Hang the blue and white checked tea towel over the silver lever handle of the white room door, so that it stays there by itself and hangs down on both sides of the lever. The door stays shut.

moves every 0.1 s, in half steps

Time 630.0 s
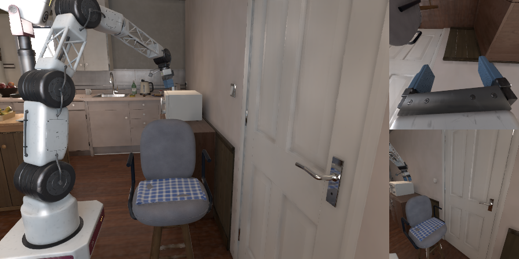C515 R462528640522597496469511594094e387443504

hold
hold
Re500508498
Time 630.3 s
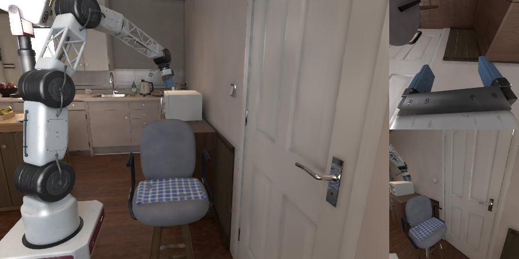C515 R462528640522597496469511594094e387443504

hold
Re497516496
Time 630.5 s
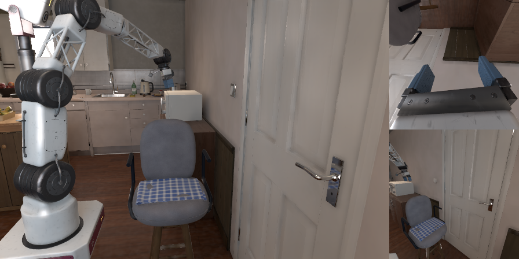C515 R462528641522597496469511594094e387444504

hold
Re497520496
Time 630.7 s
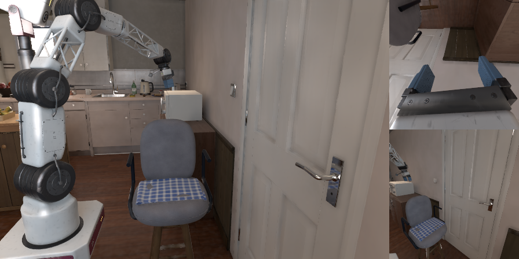C515 R462528640522597496469511594094e386446504

Re497522496
Re497522494
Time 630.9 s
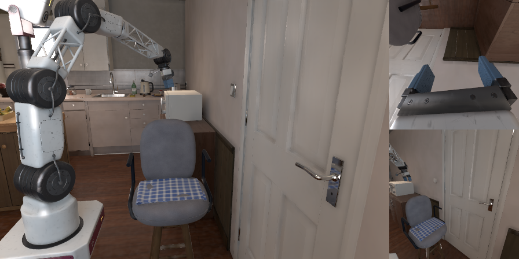C515 R462528640522597496469511594094e386448503

Re497520496
Re497522496
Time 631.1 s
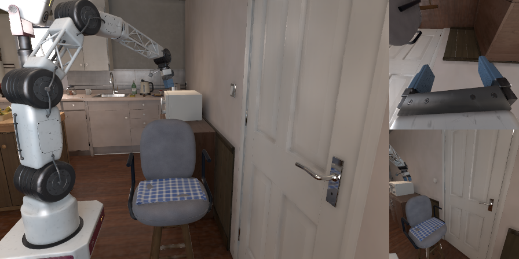C515 R462528641522597496469511594094e386450503

R501500484504508499500
R509504444512528496500e483498446
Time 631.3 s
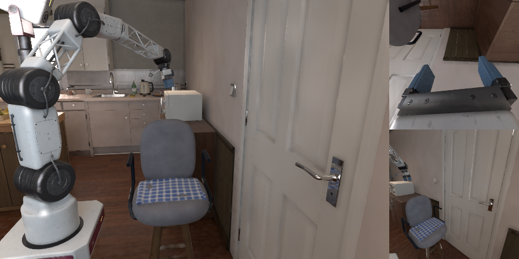C515 R462528639522597497471510595094e386452501

R513504415517540495500
R511504417519540495500
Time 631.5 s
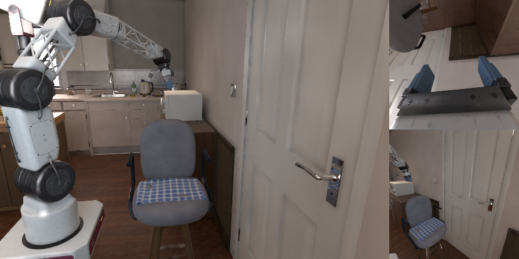C515 R463529633524597498481506598094e383451493

R511506429516536497500e475498433
R511506431516534497500e476502437
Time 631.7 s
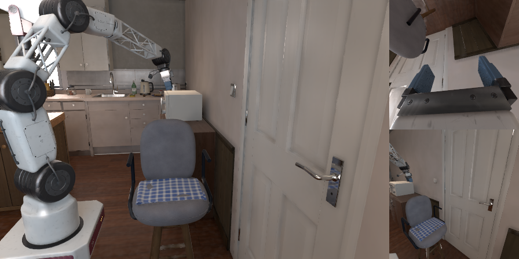C515 R464530623525597502498498600094e380450486

R511504417518540497500
R515504402522548496500
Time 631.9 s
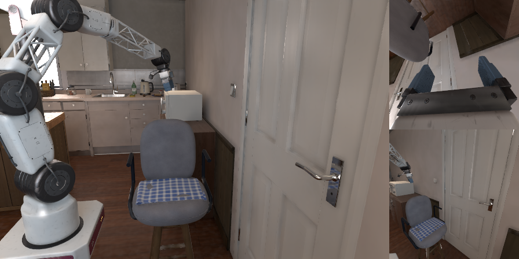C515 R465530615527596505512491599094e377450478

R516506398524552496500
R516506398524552496500
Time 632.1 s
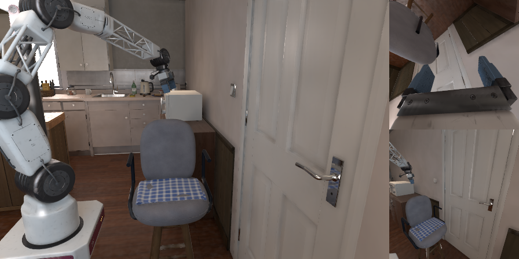C515 R467531604529595508531482594094e373449469

R514508400524550498500
R514506400524550498500
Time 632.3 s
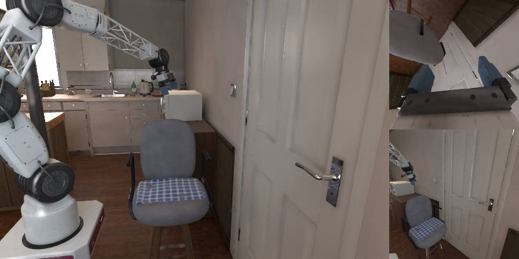C515 R469531593532594511547474584094e368449461

R514506400524550498500
R516508400524550498500
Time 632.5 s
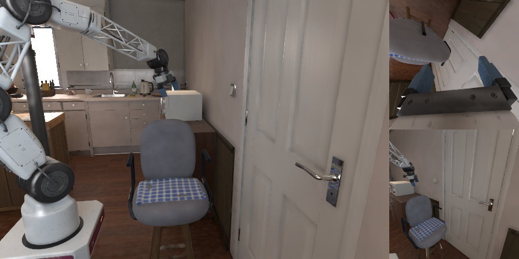C515 R470532585534593513558468575094e363449453

R518510402524552500500e451516437
R519516406524552500500
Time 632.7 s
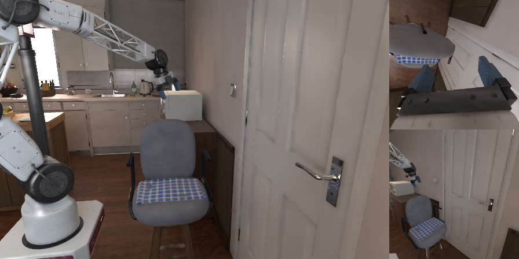C515 R472533572538591515573460555094e358450446

R519524408524550498500
R522532411526550498500
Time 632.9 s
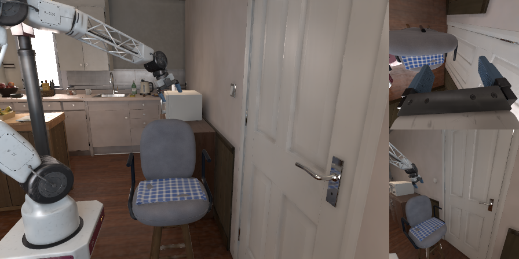C515 R474536562541590516582456537094e353452441

R527538415526550498500
R529546418526550500500
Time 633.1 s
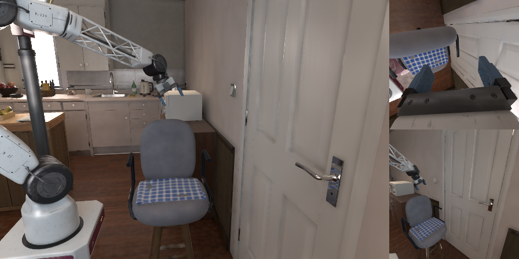C515 R477540553545588517586453517094e348454437

R530554424528548499500
R533558428528548497500
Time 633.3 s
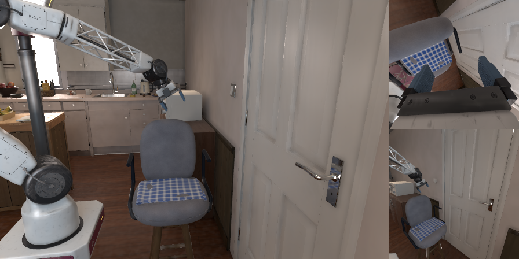C515 R480545545548586518588452496094e345456436

R534566434528548497500e479530497
R534572438528548499500
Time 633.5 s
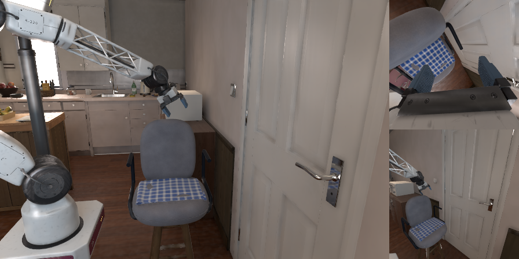C515 R483552538552584518585453476094e343459435

R535576442529550501500
R536580446527550506500
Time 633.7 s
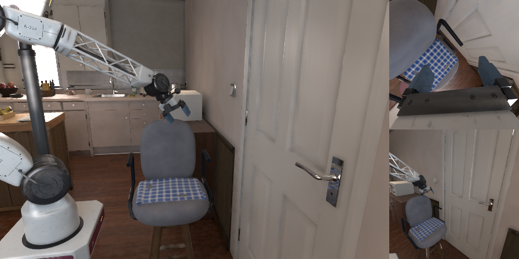C515 R487560531555582517579457456094e342462437

R537588451525550506500
R536592458525548506500
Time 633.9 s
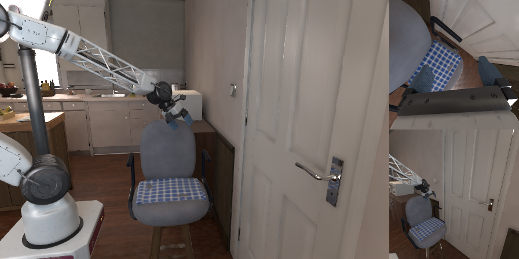C515 R491569526555582515570464438094e345464439

R533598466525548506500e531538527
R530600475525546506500e535544527
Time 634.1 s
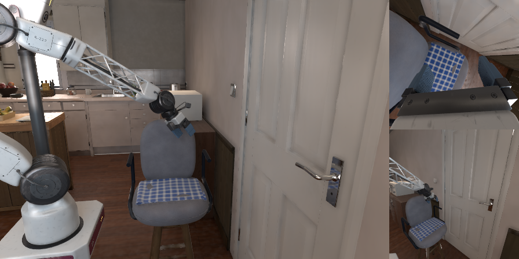C515 R495579522556582513559472424094e348467442

R526604486525544506500e541546528
R525606494527542506500e543548527
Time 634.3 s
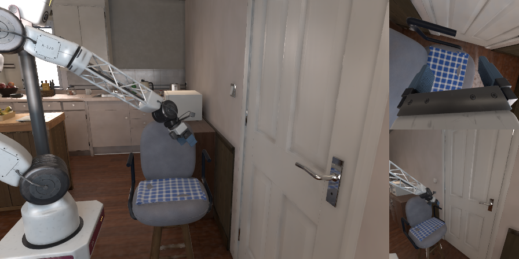C515 R497587521556582512549478416094e352472445

R523608502527540506500e545556527
R520608511525536504500
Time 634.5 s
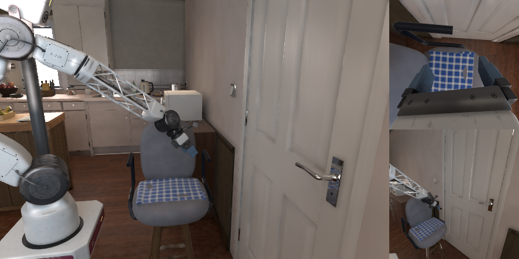C515 R500602521556582511533491406094e357478448

R519606515519526503500e554546532
R519606515511514502500e570522541
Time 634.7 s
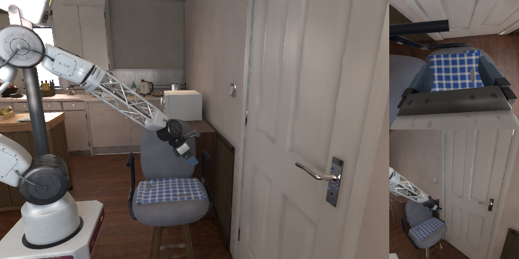C515 R502613522556582511522498403094e363483452

R519606515e581514548
R514598514e572518543
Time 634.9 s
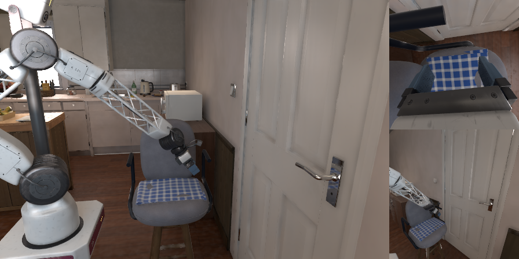C515 R504624524556582511520500402094e372484457

R510558509e543514525
R505518503e513506508
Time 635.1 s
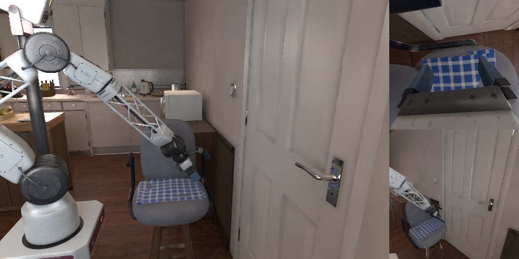C515 R505631524556582511520500402094e377486460

hold
R498500500
hold
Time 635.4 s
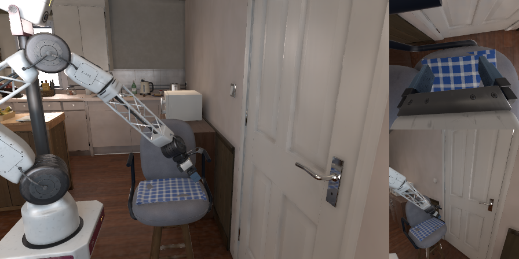C515 R505632525556582511520500402094e377486460

R504518501e513506508
R512548502e533518519
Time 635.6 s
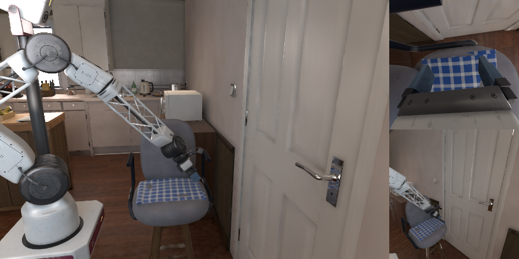C515 R506633525556582511520500402094e378487460

R514562502500502500500e542524524
R510552500e533522519
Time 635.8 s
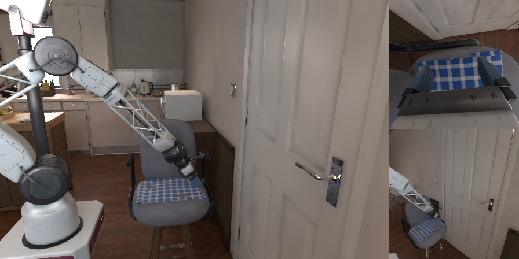C515 R507640525556582511520500402094e383489463

R506536501e522516513
R502528500e513514508
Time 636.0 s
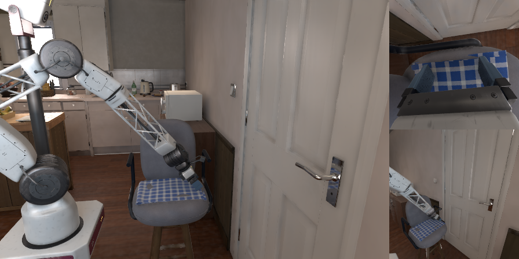C515 R508644525556582511519500402094e385491465

R500516500e507510503
R500506500e502504502
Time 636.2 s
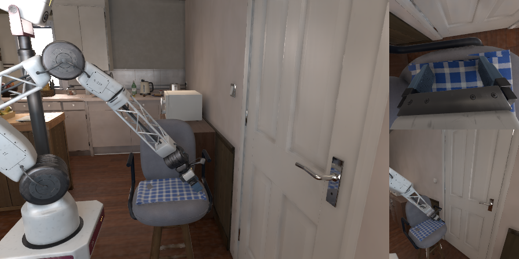C515 R508646525556582511519500402094e386492465

hold
hold
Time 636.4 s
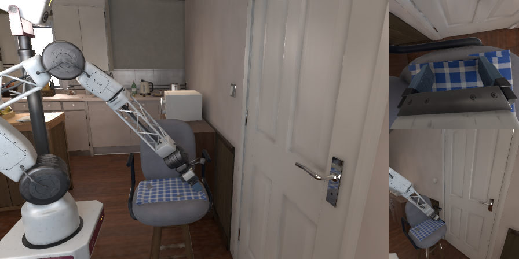C515 R508646525556582511520499402094e386492465

R500504500500500500490
R500504500500500500490
R500502500502500500490
hold
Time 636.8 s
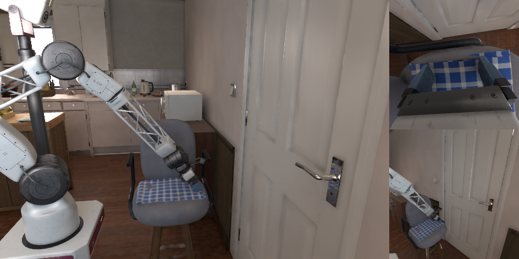C515 R508646525556582511520499402094e386492465

hold
R500504500500500500490
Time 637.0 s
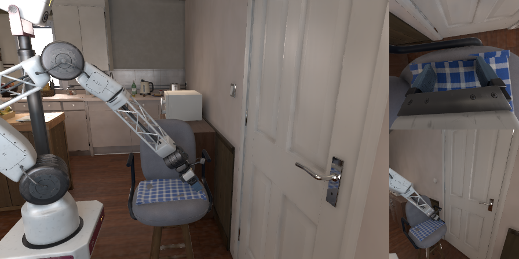C515 R508646525557582511520500402085e386492465

R500504500500500500490
R500504500500500502490
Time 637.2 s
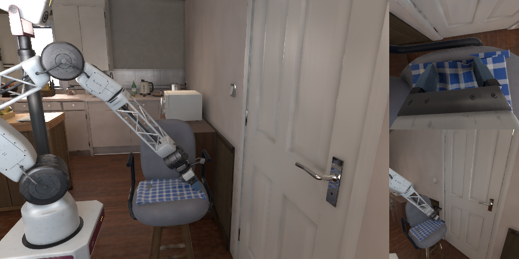C515 R508646525557582511520500402075e386492465

R500504500500500502490
R500504500500500500490
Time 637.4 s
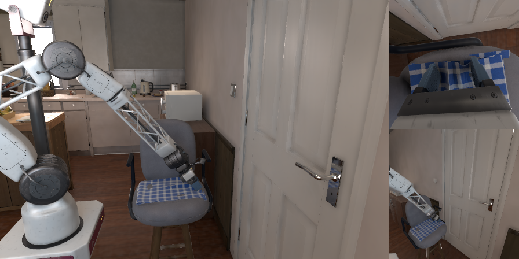C515 R508646525556582511520500402066e386492465

R500504500502500500490
R500504500502500500490
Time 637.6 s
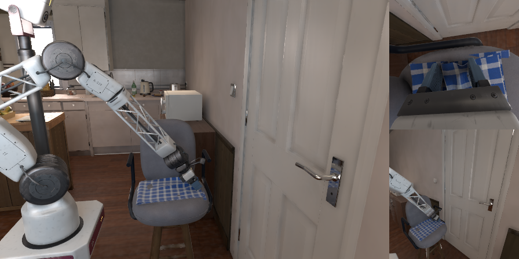C515 R508646525556582511520500402056e386492465

R500504500500500500490
R500504502500500500490
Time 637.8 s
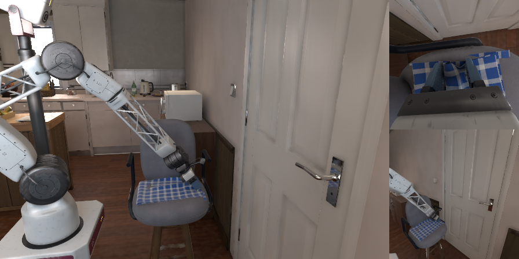C515 R508646525556582511520500402047e386492465

R500504500500500500490
R500504500500500500490
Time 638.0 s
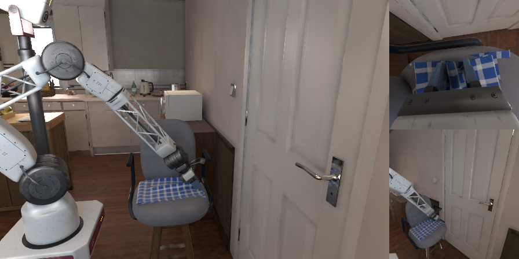C515 R508646525557582511520500402037e386492465

R500504500500500500490
R500504500500500500490
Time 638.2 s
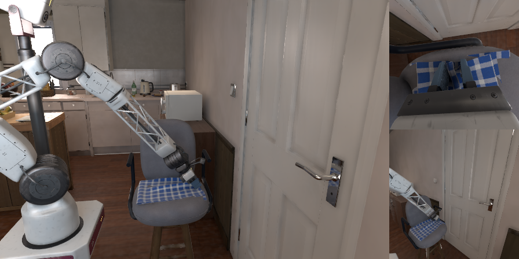C515 R508646525557582511520500402028e386492465

R500504500500500500490
R500504500500500502491
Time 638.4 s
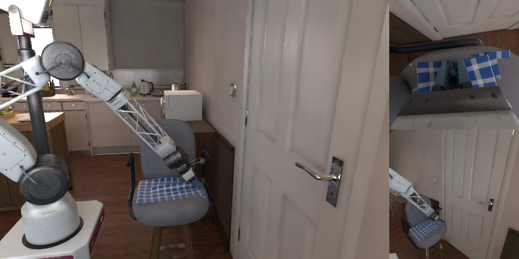C515 R508646525557582511520500402019e386492465

R500504500500500502491
R500504500500500500494
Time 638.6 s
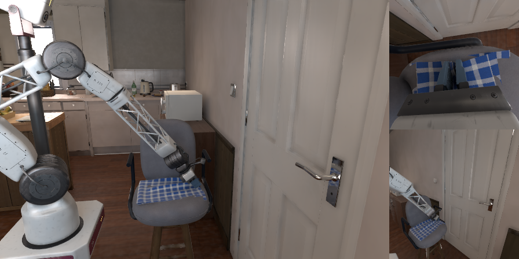C515 R508646525556582511520500402012e387491465

R500504500500500500494
R500504500500500500495
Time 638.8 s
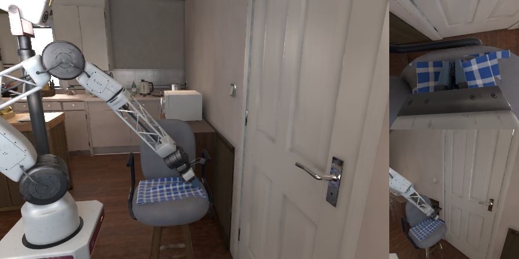C515 R508646525556582511520500402010e386492465

R500504500500500500495
R500504500500500500495
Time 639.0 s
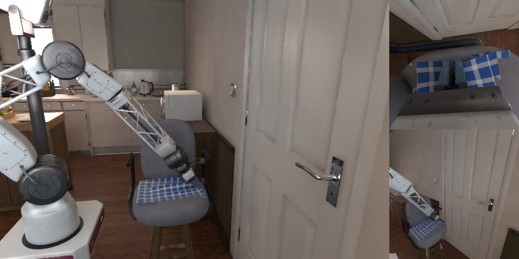C515 R508646525556582511520500402009e386492465

R500494500
R500454500e500454500
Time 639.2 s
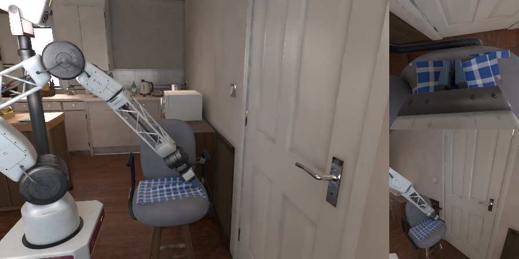C515 R508645525556582511520500402008e386491465

R500412500e495418497
R502388500e489402492
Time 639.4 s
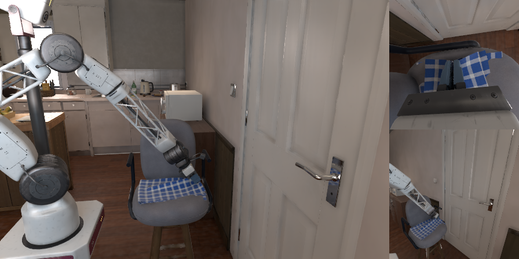C515 R508636525556582511520500402005e385483465

R502386498e484404490
R501386496e482406489
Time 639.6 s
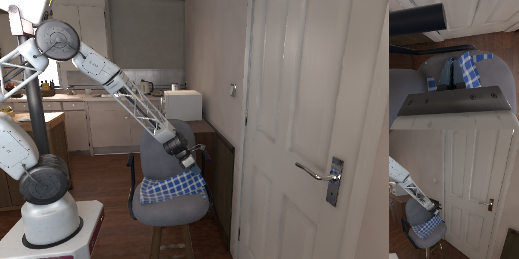C515 R508625525556582511520500402005e384474464

R503386491498500500500e480410487
R506386485492492499500e479412485
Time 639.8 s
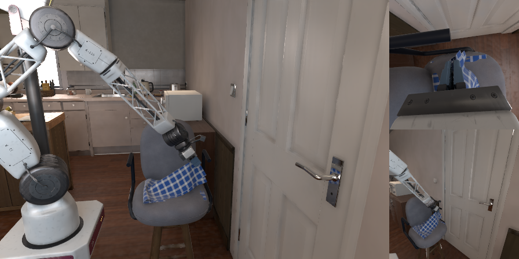C515 R508616524556582511520500402005e381464462

R509386480486484498500e479414485
R510388476481478497500e477418483
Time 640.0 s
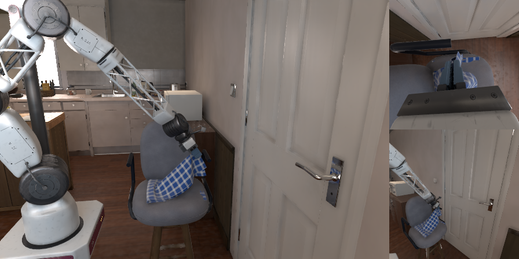C515 R509601522556582510526495404005e379455460

R512390472477474496500
R511390470477472496500
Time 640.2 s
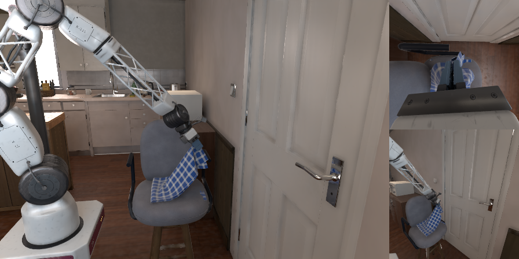C515 R510590519557582509534487407005e376448459

R513390469477472496500
R517390467475474498500
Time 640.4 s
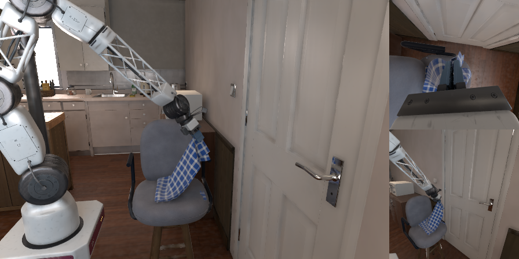C515 R511581517557582509541481411005e372442456

R521392466475474498500
R528398463477476498500
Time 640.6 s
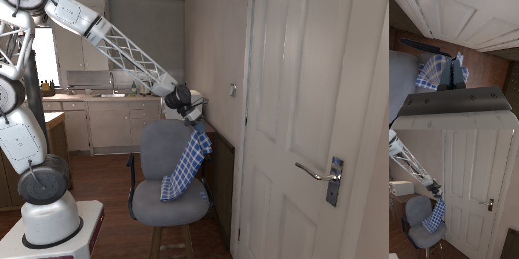C515 R513567513557582507551471419005e368438454

R536400460477476496500
R544406456479476495500
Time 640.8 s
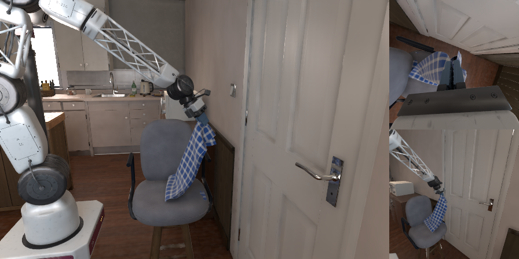C515 R517557508557582505558464427005e364436452

R551410453481476495500
R559416452483474493500
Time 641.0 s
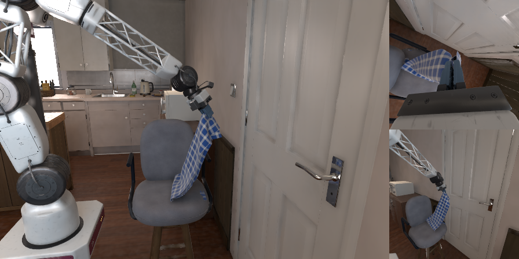C515 R522547503558581505563459435005e363435451

R565424451483474493500
R573432448483476493500
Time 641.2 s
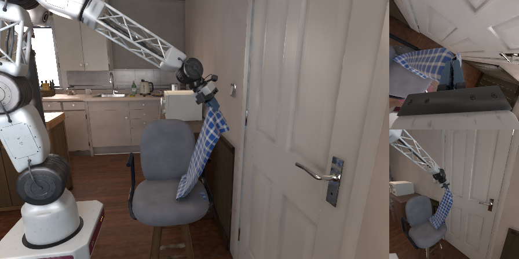C515 R527541500559580506567454441005e363434452

R578442445480476491500
R586456443480476491500
